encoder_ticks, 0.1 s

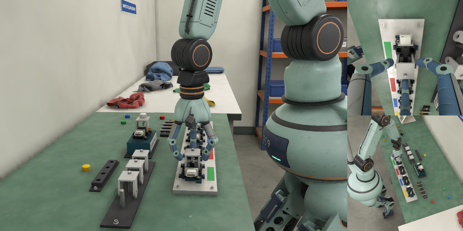R joints -13 25 133 -13 17 70, 319 68 62, -2 -4 -100, 71 -70 2, 57, tips 0 -36 147, 32 18 147, -31 18 147. Torso joints 278. Base. Camera 471 773 364, -14 -95 -27, -99 15 -2
1903,2329,3557,1898,2246,2844,57,0,-36,147,32,18,147,-31,18,147,278,0,0,2048

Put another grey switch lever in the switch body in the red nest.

1902,2316,3559,1906,2258,2836,54,0,-34,146,30,17,146,-29,17,146,278,0,0,2048
